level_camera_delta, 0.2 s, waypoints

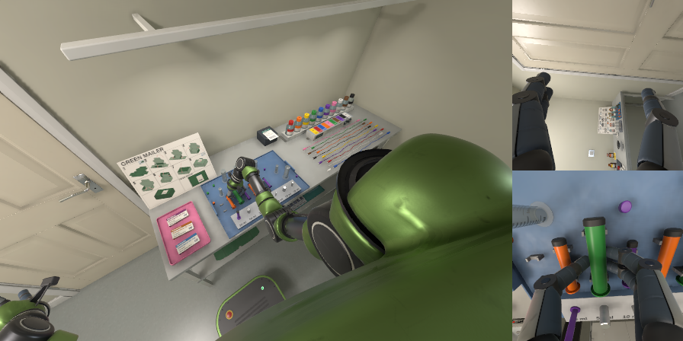R -109 863 501, 0 100 0, 83 0 56, 19, tips 0 -18 145, 12 18 146, -12 18 146. L -641 511 24, -92 0 39, 0 100 0, 126, tips 0 75 145, 12 -74 147, -12 -74 147. Base. Head -33 52. Camera 899, 0 78 62, 100 0 0

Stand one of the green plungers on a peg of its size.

R501484501508498509485t500518492i500485494m500485495 L500500500 B500500500
